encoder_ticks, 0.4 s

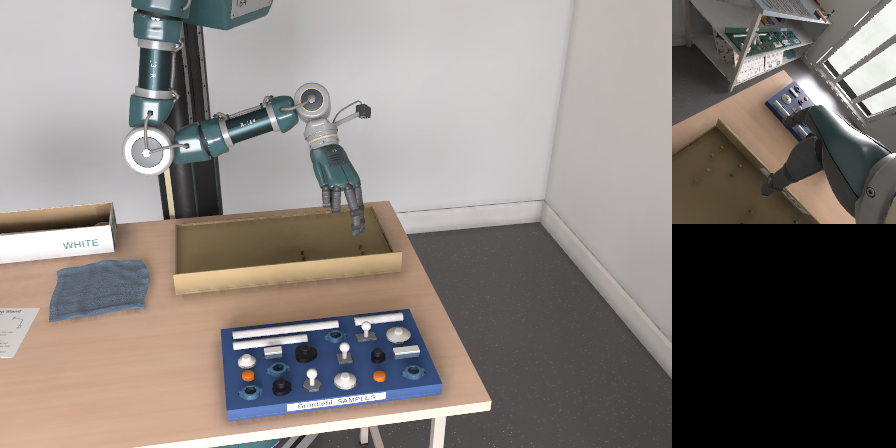R joints -3 19 -35 120 -21 -93 67, 397 -104 889, 0 0 -100, 85 -53 0, 96, tips 15 -12 123, 24 102 126, 7 106 126, -10 40 66, -21 39 60. Torso joints 841. Base. Camera 1059 -1209 1600, -46 74 -49, 85 52 0
2015,2260,1647,3411,1805,991,2815,96,15,-12,123,24,102,126,7,106,126,-10,40,66,-21,39,60,841,0,0,2048

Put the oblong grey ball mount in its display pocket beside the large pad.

done
